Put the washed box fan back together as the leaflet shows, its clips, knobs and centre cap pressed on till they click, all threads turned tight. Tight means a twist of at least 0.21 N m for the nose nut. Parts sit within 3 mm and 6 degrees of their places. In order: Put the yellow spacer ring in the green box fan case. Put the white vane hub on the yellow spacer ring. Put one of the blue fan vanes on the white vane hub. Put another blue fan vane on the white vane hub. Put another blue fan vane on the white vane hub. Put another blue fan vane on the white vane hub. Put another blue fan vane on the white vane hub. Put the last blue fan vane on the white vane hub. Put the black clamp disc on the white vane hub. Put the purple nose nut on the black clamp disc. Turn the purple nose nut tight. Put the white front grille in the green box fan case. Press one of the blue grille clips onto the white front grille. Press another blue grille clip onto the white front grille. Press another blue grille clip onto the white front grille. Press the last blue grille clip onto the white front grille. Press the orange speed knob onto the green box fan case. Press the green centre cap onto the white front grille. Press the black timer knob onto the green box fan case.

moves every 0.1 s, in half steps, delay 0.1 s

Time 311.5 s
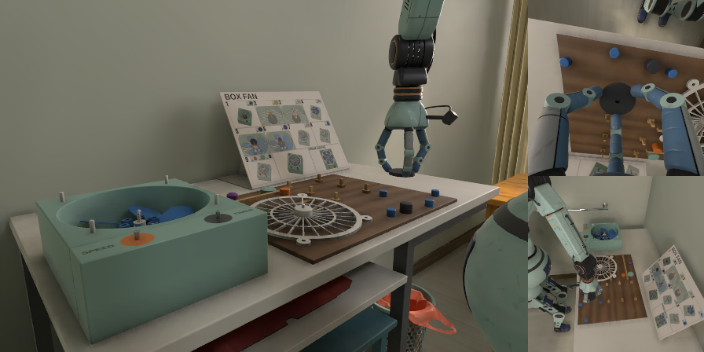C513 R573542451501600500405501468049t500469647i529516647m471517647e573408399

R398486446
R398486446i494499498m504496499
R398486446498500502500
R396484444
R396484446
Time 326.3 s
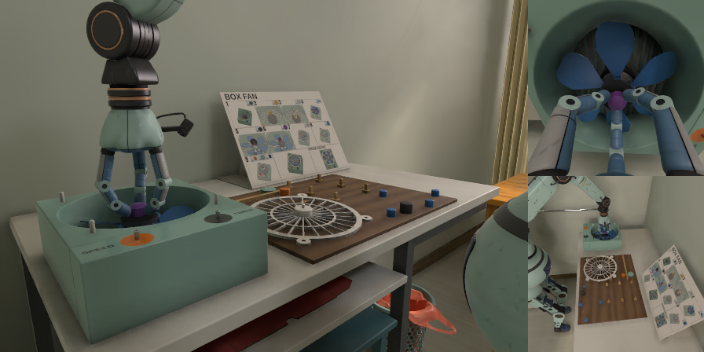C513 R449543385497600502500502400022t500482646i517509646m483511646e514423365

R498502500500606500500
R498502500502604500500
R498502502502606500500
R498502502502604500500i491499497
R498502502500604500500
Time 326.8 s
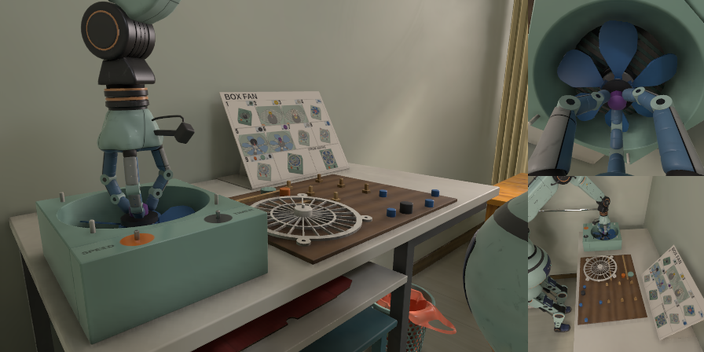C513 R450543385500600503416502446022t500482646i518509646m484511645e513424364

R498502502500606500500
R498502502502606500500
R498502502502606500500
R497502504502606500500
R497502504502606500500
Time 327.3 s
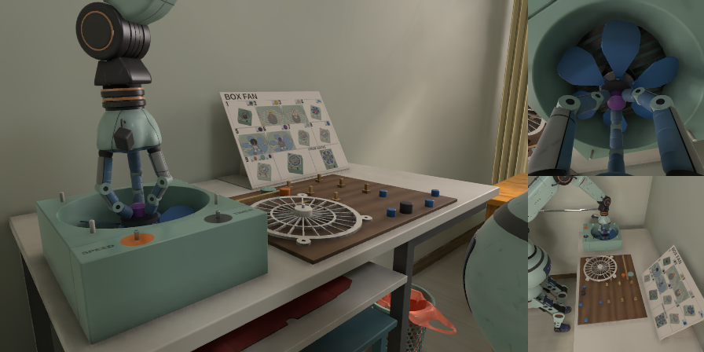C513 R449543385503600502409502542022t500481646i517509646m484510645e512425364

R499502504502606502500
R499502504502604500500
R499502504500604500500
R499502504500606500500
R500502502502606500500
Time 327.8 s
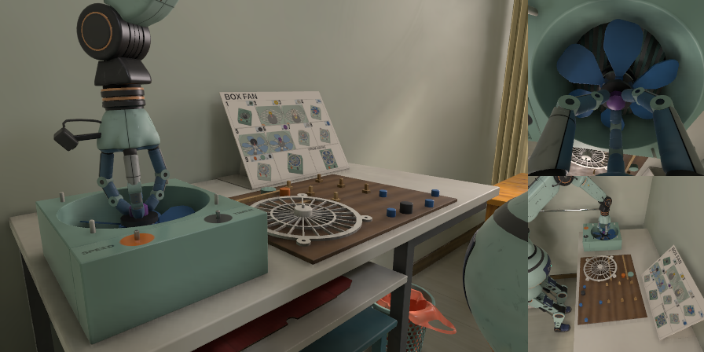C513 R449543385503600498485502599022t500481646i517508646m483509645e512425365

R500504502502606500500i492501498m506496498
R502502502502606500500
R502502502500604500500
R502504502500604500500
R502502502500606500500
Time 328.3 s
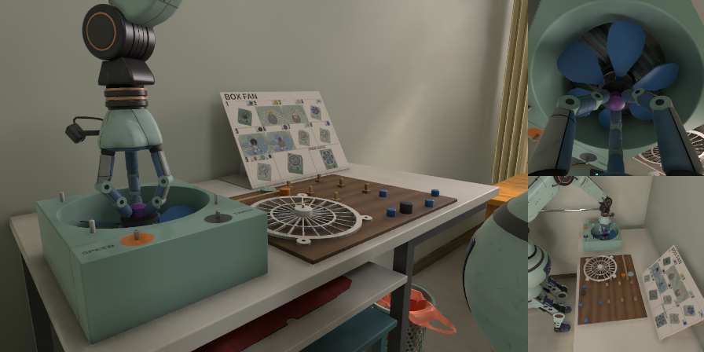C513 R449543385500600497576502566022t500481646i516509646m482509646e513425366

R500502500500604498500
R500504500500598498500
R500504500502562500500
R502502500502522500500
R500502500500504500500
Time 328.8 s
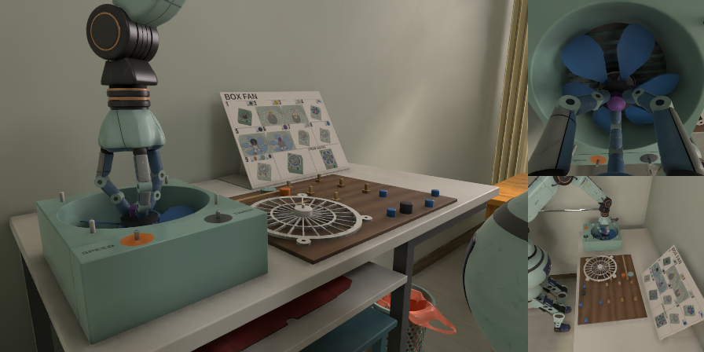C513 R449543385498600498600502504022t500482646i516510646m482510646e513424366

hold
Rt500503499i495499499m506497498
Rt500501499i498500499m502499499
Rt500499500i501500500m499500500
Rt500497500i503502500m497501500
Rt500496500i503502500m497501500
Rm498501500
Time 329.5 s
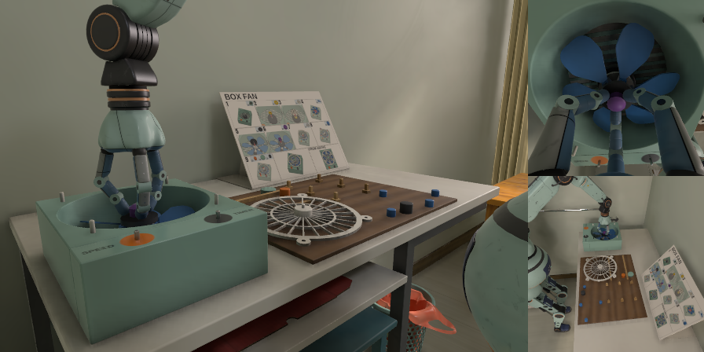C513 R449544385498600498600502504028t500479646i518511646m480511646e513424366

Rt500498500i502501500m500501500
hold
R500500500500492500500t500499500
R500500500500456500500i501500500
R500500500500418502500
R500500500502400502500
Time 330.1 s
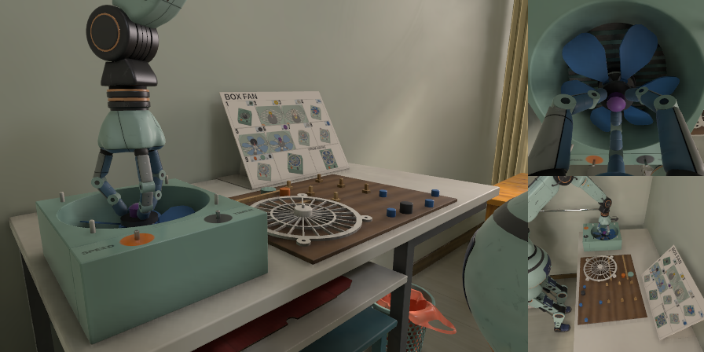C513 R449543385499600497596502527032t500476646i520512646m479512646e513424366

R500500500502396502500
R500500498500394502500
R500500500500396502500
R500500500502396502500
R500500500502396502500
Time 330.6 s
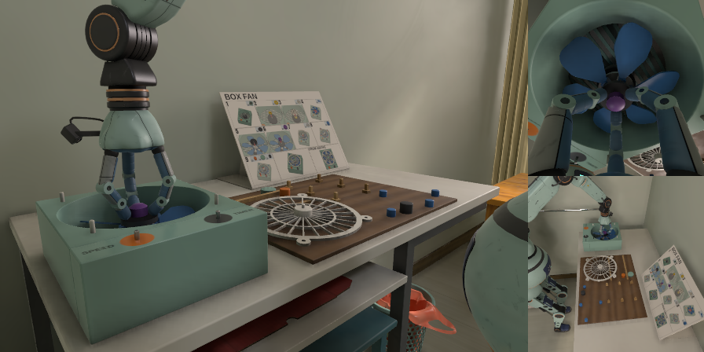C513 R449543385499600498530502595032t500476646i521512646m479512646e513424366

R500500500500396500500
R500500500500396500500
R500502500500398502500
R500500500500398502500
R500500500500396502500
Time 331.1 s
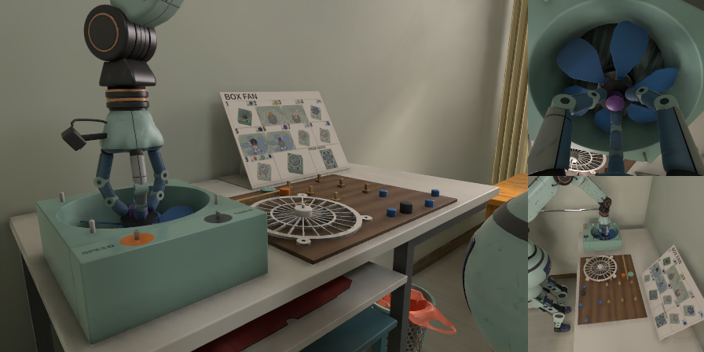C513 R449544385499600498437501578032t500476646i521512646m479512646e513424366

R500500500500396500500
R500500500502396500500
R500500500500394502500
R500500500500396500500
R500500500500396500500
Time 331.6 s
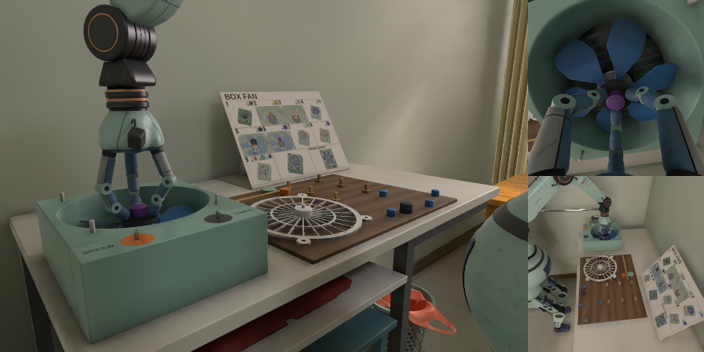C513 R449544385499600499401499489032t500476646i521512646m479512646e513424366

R500500500500398500500
R500500500500398500500
R500500500500396502500
R500500500500396502500
R500500500500396500500
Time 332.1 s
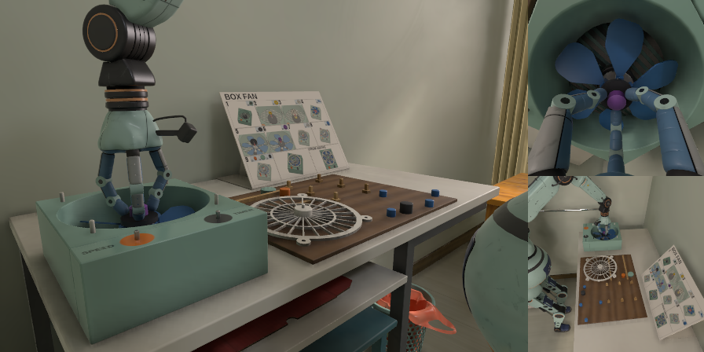C513 R449544385499600499454499411032t500476646i521512646m479512646e513424366

R500500500500396500500
R500500500500396500500
R500500500500396500500
R500500498500396500500
R500500500500402500500
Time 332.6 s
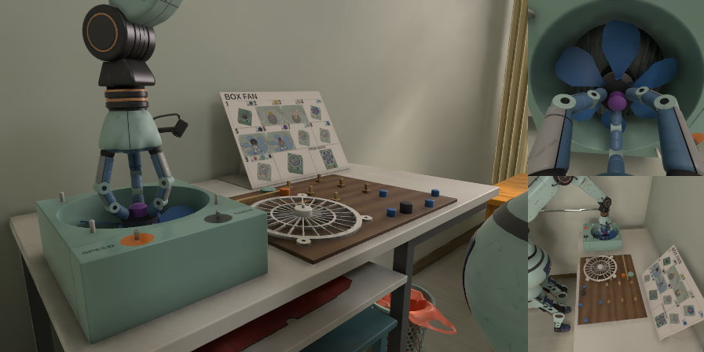C513 R449544385500600500549500413032t500476646i521512646m479512646e513424365

R500500500500438500500
hold
hold
hold
hold
R500498500t500504500i496498500m504497500
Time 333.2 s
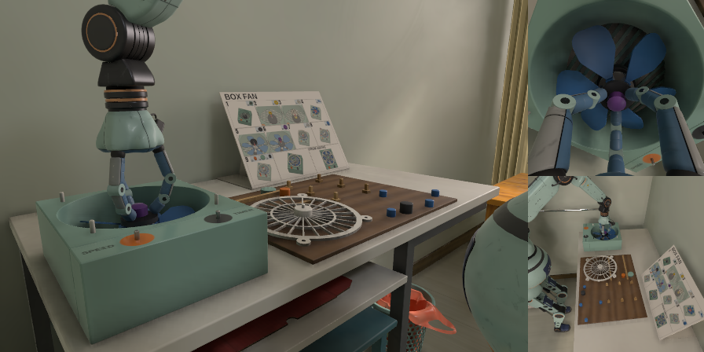C513 R449544385500600500577500436032t500476646i521512646m479512646e513424365

hold
Rt500504500i496498500m504497500
Rt500504500i496497500m502499500
Rt500499500i499499499m502499499
Rt500504498i494496497m507496497
Rt500507497i490494495m511494495
Rt500506498i492496497m509495496
R500500500500506500500t500506498i491495496m510495496
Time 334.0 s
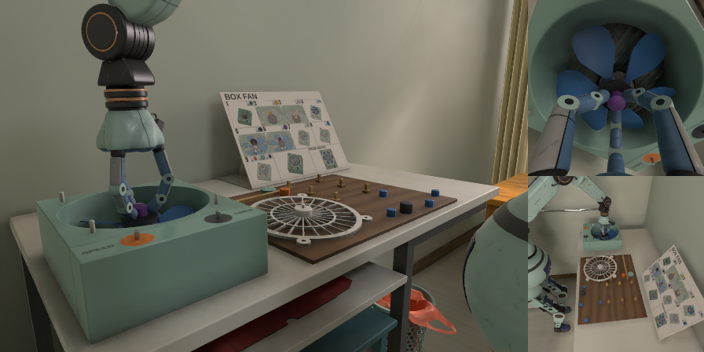C513 R449543385500600500577500436022t500481646i517510646m483509647e513424365

R500500500500544500500m510495495
R500500500502582500500t500506497
R500500502502600500500i490496495m509493495
R500500500500604500500t500507496i488496494m510492494
R500500500500604500500t500508496i486495493m511491493
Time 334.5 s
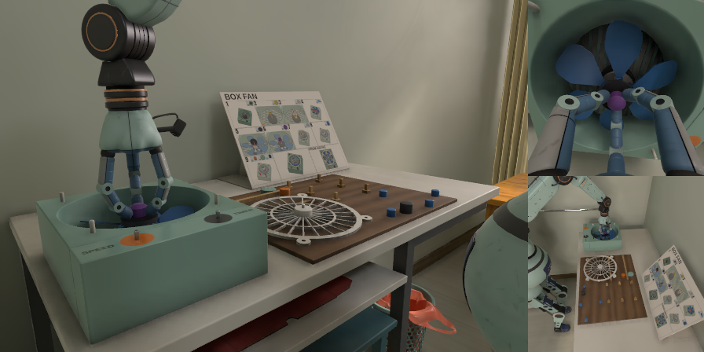C513 R449543385500600500516500401022t500481646i517509646m484510646e513424365

R500500500502604500500t500509496m512492493
R498498500502604500500
R498498502500604500500m512492494
R498500502500602500500
R498500500502606500500
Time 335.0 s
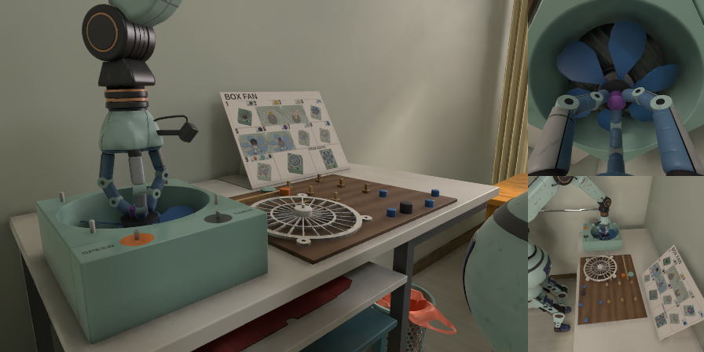C513 R449544385500600500427500432021t500481646i517509646m484509646e513424365

R498498500502606500500
R498498502500604500500
R498500502500602500500
R498500502502604500500
R498500502502606500500t500510496i486497494m511492494
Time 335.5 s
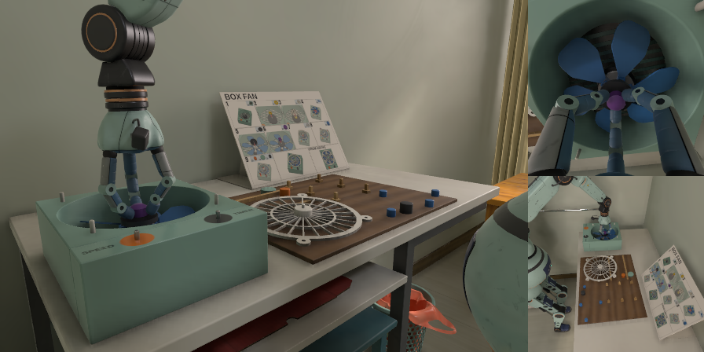C513 R449544385501600500403501524022t500481646i517508646m484509646e513425365

R498500502502604502500
R498500502502602502500
R500500502500604500500
R500500502500604500500
R498500502502604500500
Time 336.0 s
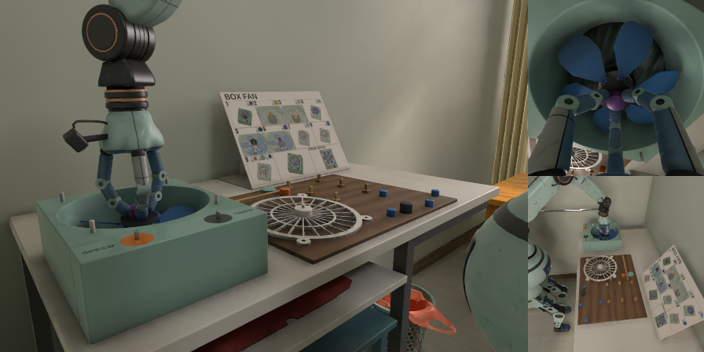C513 R449544385500600500466500594022t500480646i516509646m483508646e513424365

R500500502502604500500
R500500502502604500500
R500500502502604500500
R500500502500604500500
R500500502500604500500
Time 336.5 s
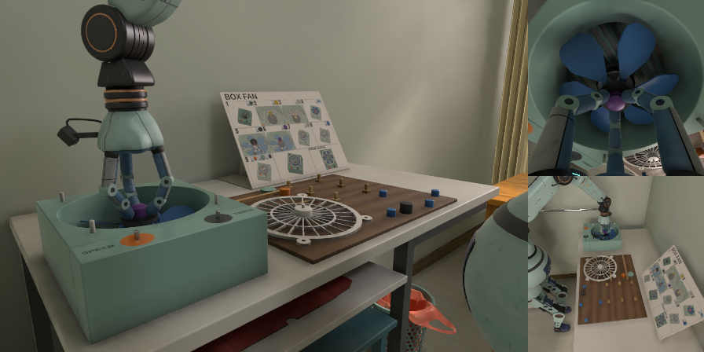C513 R449544385500600500560500580022t500481646i515509645m483508646e513425365

R500500502502606500500i489495495m514494493
R500500500502604500500
R500500500502596500500
R500500502502560500500
R500500502500522500500
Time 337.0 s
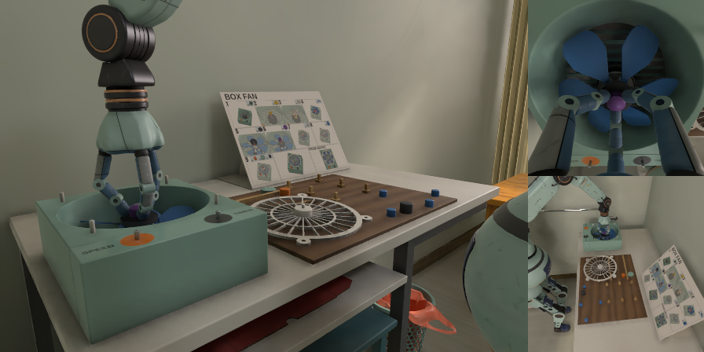C513 R449544385500600500600500508021t500482646i516509646m483509646e513424365

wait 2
Rt500507497i491496496m510494495
Rt500502499i497499499m504498499
Rt500499500i501501500m499500500
Rt500497500i503502500m498501500
Rt500497500m498501500
hold
R500500500500492500500
